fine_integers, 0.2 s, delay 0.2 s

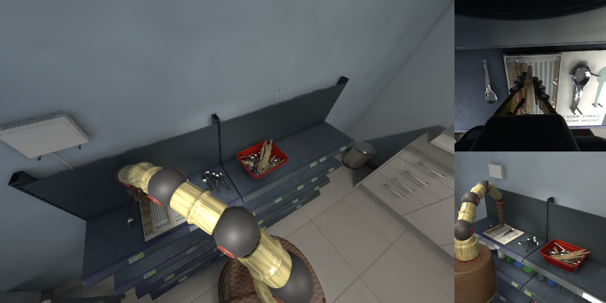R 540 575 63, 0 0 -100, 28 -96 0, 11. Base. Camera 56 185 956, 65 -14 -75, -20 -98 1
53977,57462,6330,31092,4481,-65,1137,0,0,0

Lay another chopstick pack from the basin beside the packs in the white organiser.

54126,57376,6131,31776,4466,-294,15,-3,-19,-1
